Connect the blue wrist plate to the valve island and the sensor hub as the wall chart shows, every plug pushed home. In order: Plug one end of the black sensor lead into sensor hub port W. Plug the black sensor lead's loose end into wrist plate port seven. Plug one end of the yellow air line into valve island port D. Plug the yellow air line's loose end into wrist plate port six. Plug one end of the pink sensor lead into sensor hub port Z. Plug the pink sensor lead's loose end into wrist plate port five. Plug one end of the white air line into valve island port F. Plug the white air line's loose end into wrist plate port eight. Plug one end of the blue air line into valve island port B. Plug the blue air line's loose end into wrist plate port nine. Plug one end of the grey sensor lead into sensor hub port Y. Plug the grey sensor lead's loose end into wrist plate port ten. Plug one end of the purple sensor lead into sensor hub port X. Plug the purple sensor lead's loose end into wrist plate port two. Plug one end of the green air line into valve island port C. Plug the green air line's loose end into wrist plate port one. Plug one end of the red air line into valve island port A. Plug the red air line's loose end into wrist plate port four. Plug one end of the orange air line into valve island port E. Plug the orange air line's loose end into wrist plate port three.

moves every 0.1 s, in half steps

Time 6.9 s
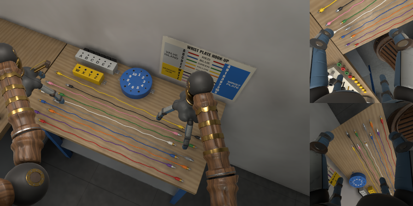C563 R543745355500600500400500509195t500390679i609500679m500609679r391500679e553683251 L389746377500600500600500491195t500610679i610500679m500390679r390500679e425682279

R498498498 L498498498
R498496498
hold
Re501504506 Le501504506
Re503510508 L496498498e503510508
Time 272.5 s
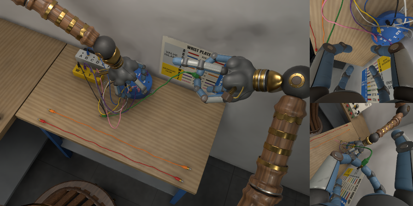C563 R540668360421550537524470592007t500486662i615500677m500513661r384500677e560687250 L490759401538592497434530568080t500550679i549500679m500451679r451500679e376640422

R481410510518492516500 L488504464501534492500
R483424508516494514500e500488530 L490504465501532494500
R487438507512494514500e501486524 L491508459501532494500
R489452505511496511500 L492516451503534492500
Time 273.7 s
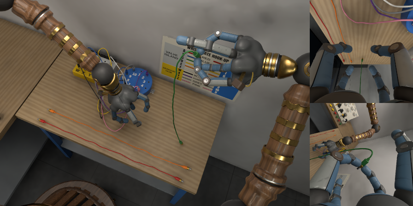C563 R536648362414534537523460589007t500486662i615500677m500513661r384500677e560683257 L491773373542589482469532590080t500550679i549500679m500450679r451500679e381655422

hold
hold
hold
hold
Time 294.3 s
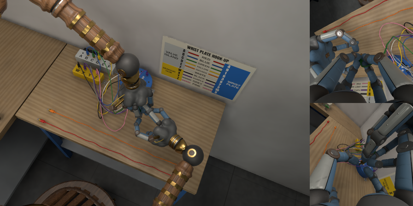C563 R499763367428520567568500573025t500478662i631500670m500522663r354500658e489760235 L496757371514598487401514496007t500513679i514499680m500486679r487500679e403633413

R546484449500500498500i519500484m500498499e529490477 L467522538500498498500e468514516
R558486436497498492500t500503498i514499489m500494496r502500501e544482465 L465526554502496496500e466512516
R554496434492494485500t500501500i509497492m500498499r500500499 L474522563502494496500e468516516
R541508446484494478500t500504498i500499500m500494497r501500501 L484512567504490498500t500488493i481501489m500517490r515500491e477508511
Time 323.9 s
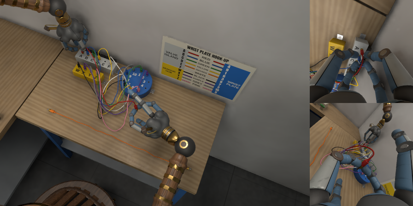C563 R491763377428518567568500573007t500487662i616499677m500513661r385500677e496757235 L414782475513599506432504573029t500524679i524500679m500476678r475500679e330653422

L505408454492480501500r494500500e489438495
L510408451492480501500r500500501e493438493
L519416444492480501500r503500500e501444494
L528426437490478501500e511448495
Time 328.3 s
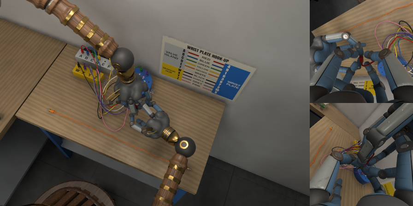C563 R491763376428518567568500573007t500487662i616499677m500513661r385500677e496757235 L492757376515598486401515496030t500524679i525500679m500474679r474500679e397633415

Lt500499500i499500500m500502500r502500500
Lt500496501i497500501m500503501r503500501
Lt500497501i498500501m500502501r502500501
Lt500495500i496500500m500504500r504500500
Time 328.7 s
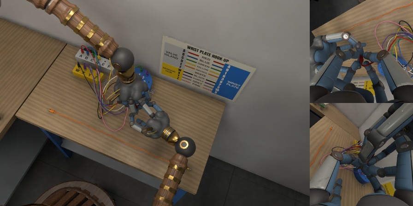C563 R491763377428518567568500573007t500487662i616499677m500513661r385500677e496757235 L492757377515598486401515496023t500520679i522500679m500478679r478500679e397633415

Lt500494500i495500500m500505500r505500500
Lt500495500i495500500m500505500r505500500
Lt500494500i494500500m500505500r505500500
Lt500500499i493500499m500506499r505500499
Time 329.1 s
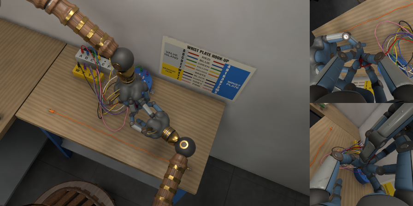C563 R491764377428518567568500573007t500487662i616499677m499514662r385500677e496757235 L492757376515598486401515496012t500514680i518499680m500482680r484500679e397633415

Lt500501499i493500499m500506499r505500500
Li492501498m500502499r505500500
Li494501499r500500499
Lt500493497i488500493m500510495r509500494
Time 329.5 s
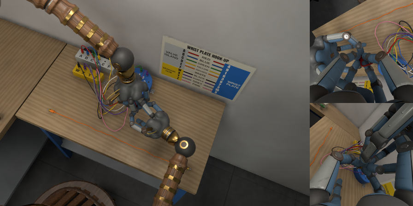C563 R491764377428518567568500573007t500487662i616499677m499513662r385500677e496757235 L492757376515598486401515496012t500516679i516500681m500484679r485500679e397633415

L496502500500500500500t500487493i480500487m500518490r517500489
Lt500484491i474500483m500523486r523500486
Li475501484
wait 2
Rt500504497m500493496
Rt500500499m500499500
Rt500499500m500501500
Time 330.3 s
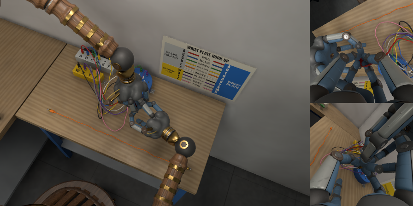C563 R491764377428518567568500573009t500485663i616499677m499514662r385500677e496757235 L492757376515598486401515496008t500514678i514499680m500486678r487500678e397634415

Rt500499499m500502499
Rt500498499m500502499
Rt500498499m500502499
Rt500494500i512500494m501506500r487500494
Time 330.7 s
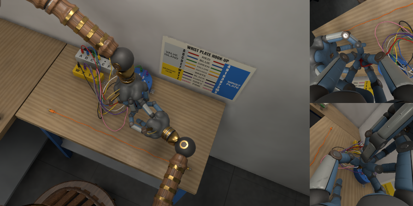C563 R491763377428518567568500573015t500482662i617499676m499517662r384500677e496757235 L492757376515598486401515496008t500514678i514499680m500486678r487500678e397634415

Rt500493500i517500491m501507501r480500489
Ri517500490m501507501r478500486
Rt500499501i515501490m501503501r485500490
Ri517501488m500500501r489500491
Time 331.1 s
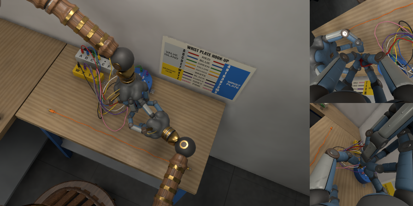C563 R491764376428518567568500573027t500477663i626500672m500524663r360500663e496757235 L492757377515598486401514496008t500514678i514500680m500486678r487500678e397633415

Ri518501487r493500494
Ri519500486
Ri520500485
R503494492i522500483 L496504500
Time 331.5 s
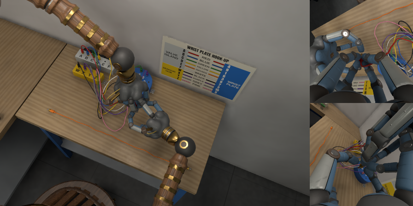C563 R491764376428519567568500573026t500477663i629500670m500523663r355500658e496757235 L492756377515598486401514496008t500514678i514500680m500486678r487500678e397633415

R512490483i524500481 L492508503
R525488473i525500479 L485512510
R537484462i528500475 L480516518
R550482452500498498500t500502499i520500483m500497499e527486477 L477518527
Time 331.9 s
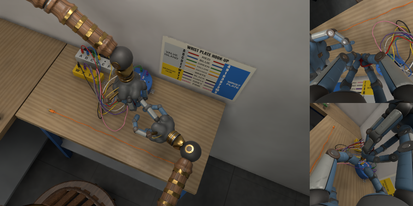C563 R498763370429521567568500573026t500477663i631501670m500523663r355500658e497757232 L490758379514598487401514496008t500514678i514500680m500486678r487500678e396633416

R564486439497496492500t500505497i513500490m500493496r503500503e548474467 L473522537498498498500
R566492437492494485500t500502499i514498488m500497498r499500500 L479524544500498498500
R552506450486492478500t500500501m500501501 L491516545502498500500e489518507
R543512461483492474500 L500510548e500512502
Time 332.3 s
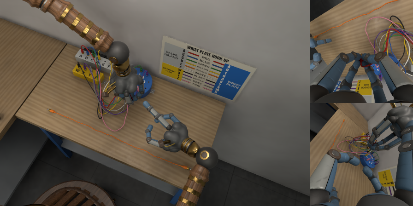C563 R510763359430534562566497575019t500480662i641500662m500519661r355500658e508750225 L487762388514598488401514495008t500514678i514500680m500486678r487500678e391636418

R538514464481492472500t500499501 L507508545504498502500
R538514464481492470500i505500496 L511504544504496502500
R538512464481492470500 L515502542504496502500
R536512464481492472500 L517504544506496503500
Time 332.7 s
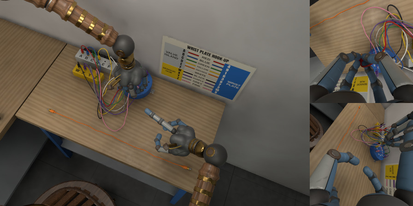C563 R521767350438560550559494580022t500479663i643500660m500521663r355500659e520741221 L490764399512599490401512493008t500514678i514500680m500486678r487500678e392639418

R536512466479492471500i504500497e556452490 L519502543506496503500e523514493
R538512464479492469500e555450492 L519502543506496503500e525512493
R538512464481492470500e547452495 L521502543506498501500e525516493
R536514466481494470500e543456497 L519506541506498501500e523522493
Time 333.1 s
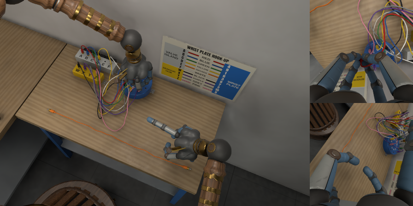C563 R530771342451579537553493584022t500479663i646500658m500521663r355500659e530731218 L495765409510599494401510491008t500514678i514500680m500486678r487500678e397642417

R534514466479494469500 L517510540504496502500e527524491
R534512466479492471500 L516516538504496502500
R536512466481492472500 L516522538506498501500
R536514464481492470500 L514532532504498500500
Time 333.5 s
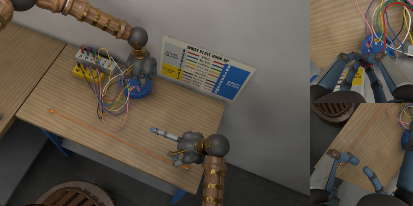C563 R539775335467591524548495588022t500479663i646500657m500521663r355500659e538723217 L499769417509600496401508489008t500514678i514500680m500486678r487500678e401647415

R536514466481494470500 L511536525504498500500
R534516466479494471500 L506540519
R534520466479492471500 L504542515e523536489
R532540468481492472500 L503540510e522532488
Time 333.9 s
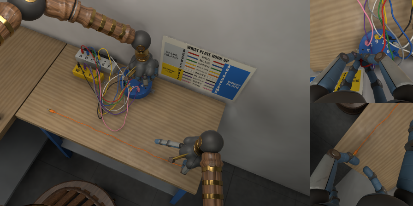C563 R549781325490599506541498591022t500479663i646500657m500521663r355500659e544715217 L502779422508600498401508488008t500514678i514500680m500486678r487500678e406655413

R525566473485494476500e509492513 L501532506e515532492
R516576482490498485500e498506514 L498524502502500500500e511528493
R507570491495498491500e492516513 L498514502
R498554498e491518511 L496508500
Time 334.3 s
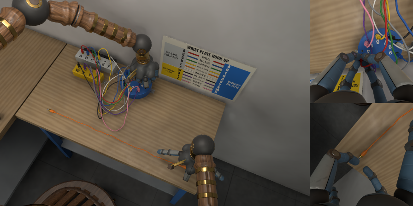C563 R553797322500600500539500592022t500479663i646500657m500521663r355500659e543716218 L502784423508600498401507489008t500514678i514500680m500486678r487500678e407660412

R496534500 L496502500
R496518500
R498506498
hold
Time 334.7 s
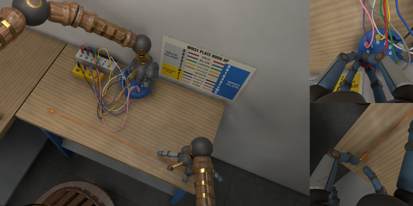C563 R553801322500600500539500592022t500479663i646500657m500521663r355500659e542718219 L502785423508600498401508488008t500514678i514500680m500486678r487500678e407660412

hold
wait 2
R496498502
R494498503
hold
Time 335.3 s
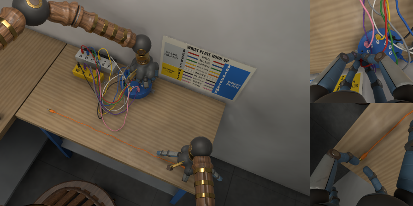C563 R553801322500600500539500592022t500479663i646500657m500521663r355500659e542718219 L502785423508600498401508488008t500514678i514500680m500486678r487500678e407660412

hold
hold
R500518500500490500500 L495508495498500502500
R500538500500480500500 L495518495498498504500
R498540500500486500500 L496518498498498502500
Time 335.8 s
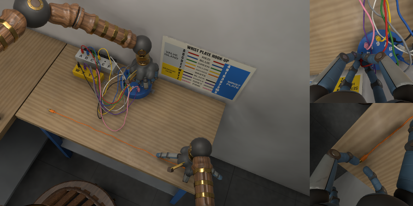C563 R553806322500600500531500595022t500479663i646500657m500521663r355500659e542719220 L502787423506600497401506488008t500514678i514500680m500486678r487500678e408662412

R498530500 L498512500
R498518498 L498508502
R496510498 L498506500
L496504500
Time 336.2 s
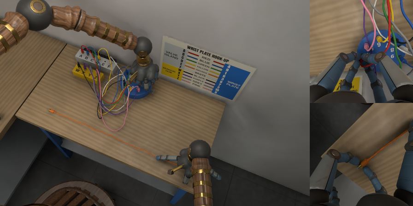C563 R553811322500600500530500595021t500480663i646500657m500521663r355500659e541721220 L502789423506600497401506487008t500514678i514500680m500486678r487500678e409664411

L496506498
hold
hold
hold
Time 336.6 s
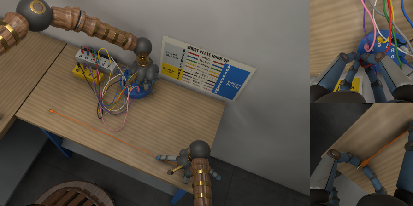C563 R553811322500600500530500595021t500480663i646500657m500521662r355500659e541721220 L502790423506600497401506487007t500514678i514500680m500486678r487500678e409665411

Rt500504500m500496500 L496508500
L496514500
Rt500505500m500495500 L496516498
Rt500504501m500496501 L496520498
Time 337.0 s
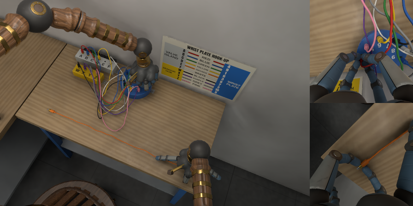C563 R553811322500600500530500595014t500483662i646500657m500517662r355500659e541721220 L502791423507600497401506487007t500514678i514500680m500487678r487500678e409666411

Rt500504501m500496501 L496520498
Rt500501499i499500501m500498498 L496518498
Rt500504496i494500505m500493494r502500502 L496508498
Rt500507493i493500506m500487489r506500505 L496504498
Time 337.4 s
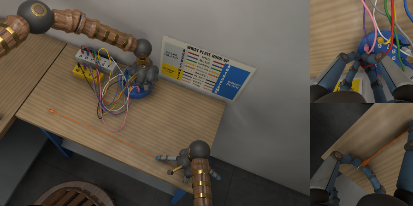C563 R553811322500600500530500595009t500486662i644500659m500515662r356500659e541721220 L502792423507600497401506487007t500514678i514500680m500487678r487500678e409667411

Rt500508493i492500506r509500507 L496504498
Rt500508494i492500506m500487491r509500507
R498498500i492500506r508500506
Ri492500506r508500505
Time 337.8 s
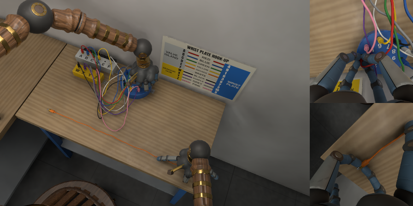C563 R553811322499600500530500596007t500487661i639500663m500514661r366500667e541721220 L502792423506600497401506487007t500514678i514500680m500487678r487500678e409667411

Ri492500506r507500505 L496498500
Rr506500504
hold
Ri492501506r501500500
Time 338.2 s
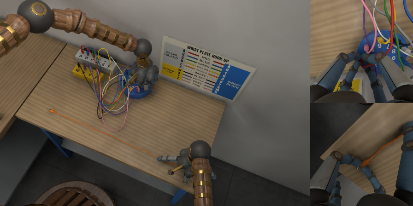C563 R553811322499600500530500596007t500487661i638499664m499514661r374500673e541721220 L502792423506600497401506487007t500514678i514500680m500487678r487500678e409667411

Rr501500500
R498490500r502500501 Lt500489494i481500488m500517490r516500490
R498478500i492500506r504500502 Lt500499498i494500495m500504496r504500496
R498460500500500498500i492500505r504500502 Lt500506500i505500499m500494500r493500500
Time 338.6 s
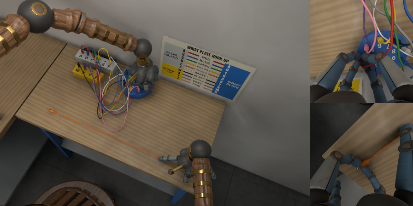C563 R553809322499600500530500595007t500487661i631500669m500514661r376500674e541720220 L502792423506600497401506488009t500514678i515500679m500486678r486500678e409667411

R496442502502500500500 Lt500508501i507500500m500492501r491500501
R494422503501502506500i496500502r503500501 Lt500508501i508501500m500492502r491500502
R489406505503502510500i495500503r503500501e520470500 Lt500505501i505500500m500495501r496500501
R489398509506504515500i495500503r504500501e520470500 Lt500503500i502500500m500499500
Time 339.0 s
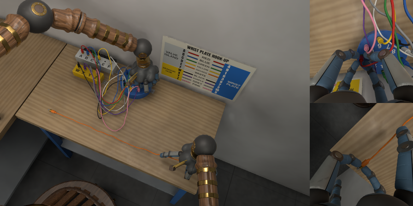C563 R552795323497600502531499595007t500487661i626500673m500514661r380500675e544715218 L502792423506600497401506487024t500522679i521500679m500478679r478500679e409667411

R487396511508504521500r504500501e518476504
R484396512507504525500e515480508 L496488498i499500500
R482396514507504525500e515480510 L496474500t500503500i502500500m500497500r498500500
R482398514509504525500e515480512 L494456501500502500500t500509500i508500500m500492500r492500500
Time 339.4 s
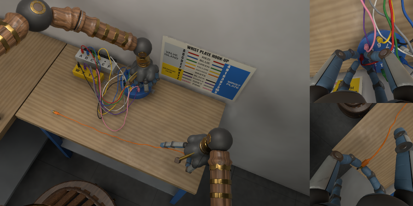C563 R549772326482598508534499594007t500487661i621500675m500514661r385500677e547710217 L502790423506600497401506487027t500524679i522500679m500478679r478500679e408665411

R482398514509504525500e515482512 L492442497500506498500t500512500i514500500m500486500r487500500
R482396512509504525500e514482516 L493428493503514494500t500514500i517500500m500483500r483500500
R480396514509504525500e512484516 L492420485503526490500t500515500i518500500m500482500r482500500
R480398514511502525500e512484518 L490418481503532488500t500513500i515500500m500485500r484500500
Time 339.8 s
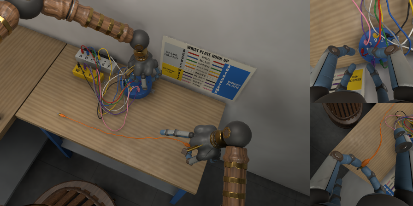C563 R546749329465592515537499593007t500487661i621500675m500514661r385500677e550706218 L501777422509600498401509496057t500540679i537500678m500463679r463500679e402653415

R480398514513498526500e514482518 L486426478503532488500r490500500
R482398514516496522500 L487438472503534488500t500503500
R482398514518494520500 L484450466503534488500
R480398514518492520500 L479464459503532488500e471476509
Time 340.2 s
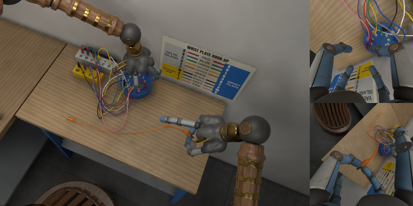C563 R541724332449582525536494593007t500487661i621500675m500514661r385500677e552703220 L499760415519598498405519525080t500550679i549500679m500451679r450500679e392643418

R480398514518490520500 L475478453505532489500
R480398514520490518500e513482526 L474490445505534489500
R480398516522490519500e513482526 L471498440503532488500
R480398516522490519500e513482530 L469502436503532488500
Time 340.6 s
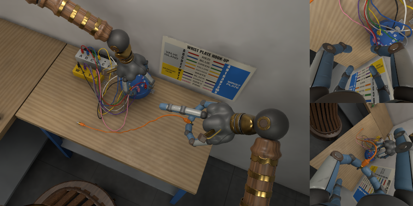C563 R537701336436570532530485594007t500487661i621500675m500514661r385500677e555698224 L494757403527596496417525549080t500550679i550500679m500450679r450500679e384638420

R480398514520490518500e512484534 L467504436503534488500
R480398516520490518500e512484536 L469506436503534488500
R480398516520490518500e511484540 L469506436503532488500
R480398516522490521500e509484539 L469506436503532488500
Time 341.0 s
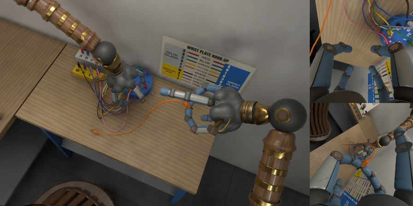C563 R534681339427559535526476594007t500487661i621500675m500514661r385500677e557694230 L489758391534594493433529568080t500550679i550500679m500450679r450500679e379637421

R480400516522490521500e509484539 L469506436503532488500
R480408512518490516500 L470512428503532488500
R484420512516492514500 L471518422503534488500
R487436511514494514500 L480528417503528490500
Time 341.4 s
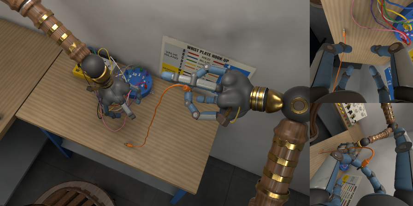C563 R530658342417543537522465591007t500487661i621500675m500514661r385500677e559690238 L482761373540591486458532585080t500550679i550500679m500450679r450500679e375641422

R487448509511496511500 L490538412503522492500
R491460505509498509500 L497542423503514494500
R494474503505498507500e503492512 L501538440500506498500e529554495
R494484501 L503528458e525538495
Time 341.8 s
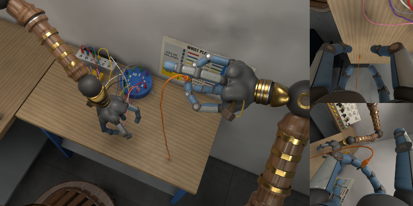C563 R528649343414535537522461589007t500487661i621500675m500514661r385500677e560689241 L482770356542589482470532590080t500550679i550500679m500450679r450500679e380654422

R494492499502500500500 L501518474e517526496
R494498499502500500500 L498508486e510514497
Le506500499
hold
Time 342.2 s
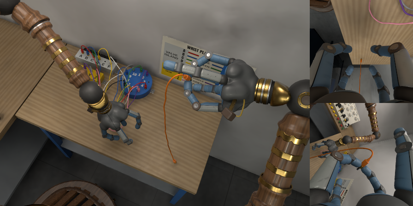C563 R528648343414534537522460589007t500487661i621500675m500514661r385500677e560689241 L483773353541589482469532590080t500550679i550500679m500450679r450500679e382658422

hold
hold
R496498500
hold
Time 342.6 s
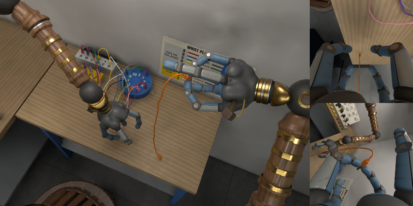C563 R528648344414534537522460589007t500487661i621500675m500514661r385500677e560689241 L483773353541589482469532590080t500550679i550500679m500450679r450500679e382658422

R494498499
hold
hold
hold
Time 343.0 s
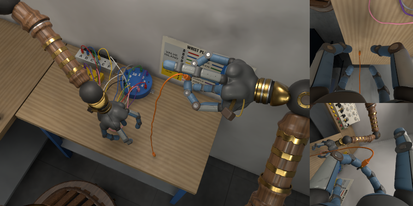C563 R528648344414534537522460589007t500487661i621500675m500514661r385500677e560689241 L483773353541589482469532590080t500550679i550500679m500450679r450500679e382658422

hold
hold
hold
hold
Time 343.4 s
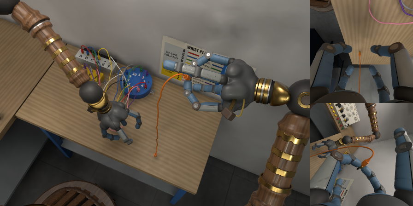C563 R528648344414534537522460589007t500487661i621500675m500514661r385500677e560689241 L483773353541589482469532590080t500550679i550500679m500450679r450500679e382658422

hold
hold
hold
hold
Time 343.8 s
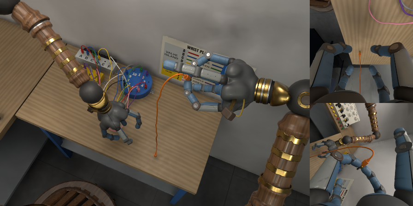C563 R528648344414534537522460589007t500487661i621500675m500514661r385500677e560689241 L483773353541589482469532590080t500550679i550500679m500450679r450500679e382658422

hold
hold
hold
hold
